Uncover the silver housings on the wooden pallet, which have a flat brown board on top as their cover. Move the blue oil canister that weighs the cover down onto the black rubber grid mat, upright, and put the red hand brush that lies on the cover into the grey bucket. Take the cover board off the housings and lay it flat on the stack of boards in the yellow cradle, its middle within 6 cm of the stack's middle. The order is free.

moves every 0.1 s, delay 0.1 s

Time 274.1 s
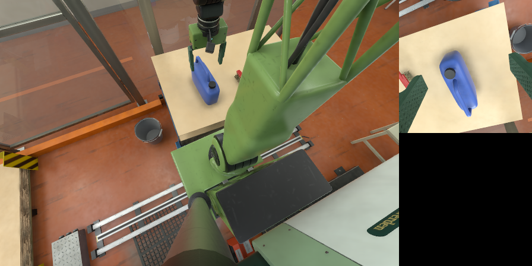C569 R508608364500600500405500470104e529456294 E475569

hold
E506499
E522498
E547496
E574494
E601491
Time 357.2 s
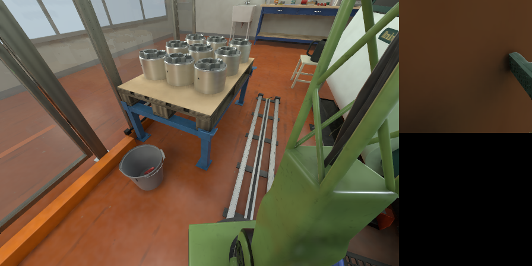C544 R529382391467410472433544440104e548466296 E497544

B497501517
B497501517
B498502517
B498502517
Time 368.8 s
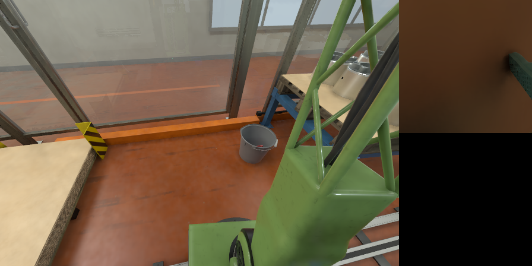C544 R529382391467410471432544441104e549466297 E497544

B499502510
B499503511
B500503512
B500503514
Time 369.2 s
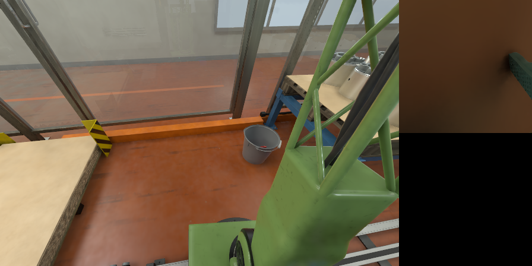C544 R529382391467410471433544440104e549466296 E497544

B500503515
B500503516
B500503516
B500504517
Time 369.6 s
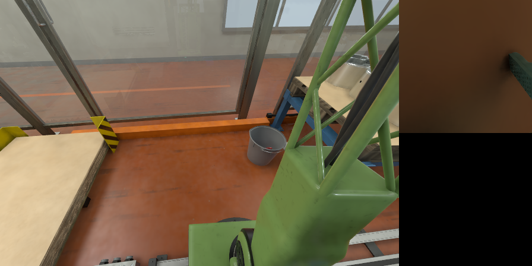C544 R529382391467410472433544440104e548466296 E497544

B499504517
B499504518
B501504518
B501504517
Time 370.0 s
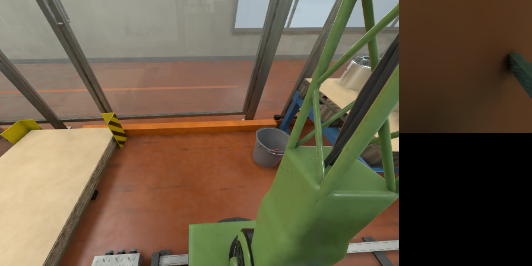C544 R529382391467410472433544440104e549466296 E497544

B499504517
B499503517
B501503516
B501503515
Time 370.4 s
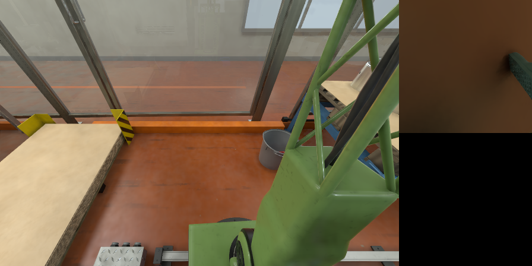C544 R529382391467410472433544440104e548466296 E497544

B500503514
B500503513
B500503512
B500502510
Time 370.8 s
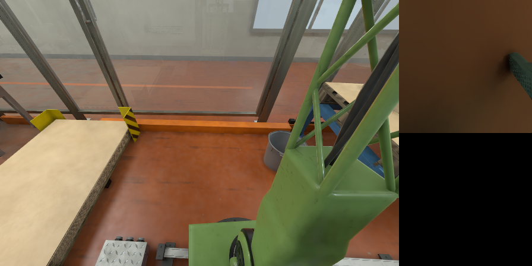C544 R529382391467410471433544440104e549466296 E497544

B500501509
B500501507
B500501505
B500501504
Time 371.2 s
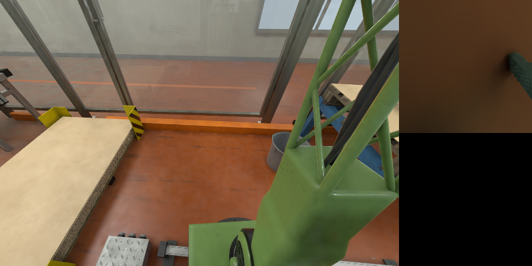C544 R529382391467410471433544440104e549466297 E497544

hold
hold
B500501501
B500501503
